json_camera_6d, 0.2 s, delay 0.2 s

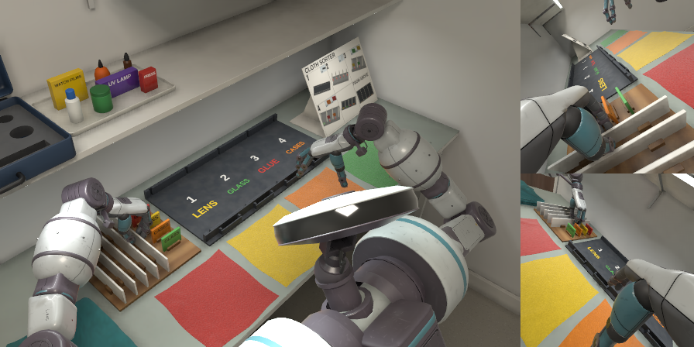R 193 11 1512, -2 77 63, -93 -24 27, 119, tips 21 -14 152, 30 130 154, 6 130 155. L -371 186 1455, -2 77 63, -67 46 -59, 14, tips 21 -41 153, 29 -75 154, 6 -75 154. Base. Camera 1131, 2 -78 -63
{"right": {"position": [0.193, 0.011, 1.512], "rotation": [-0.366, 0.583, -0.725, -0.930, -0.245, 0.273], "gripper": 0.119, "thumb": [0.021, -0.014, 0.152], "index": [0.030, 0.130, 0.154], "middle": [0.006, 0.130, 0.155]}, "left": {"position": [-0.371, 0.186, 1.455], "rotation": [0.746, 0.434, -0.506, -0.666, 0.460, -0.587], "gripper": 0.014, "thumb": [0.021, -0.041, 0.153], "index": [0.029, -0.075, 0.154], "middle": [0.006, -0.075, 0.154]}, "base": [0.000, 0.000, 0.000]}

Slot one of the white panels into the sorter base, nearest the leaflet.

{"right": {"position": [0.193, 0.011, 1.512], "rotation": [-0.366, 0.583, -0.725, -0.930, -0.245, 0.273], "gripper": 0.119, "thumb": [0.021, -0.014, 0.152], "index": [0.030, 0.130, 0.154], "middle": [0.006, 0.130, 0.155]}, "left": {"position": [-0.371, 0.186, 1.455], "rotation": [0.746, 0.435, -0.505, -0.666, 0.459, -0.588], "gripper": 0.002, "thumb": [0.022, -0.047, 0.153], "index": [0.030, -0.068, 0.155], "middle": [0.006, -0.068, 0.154]}, "base": [0.000, 0.000, 0.000]}
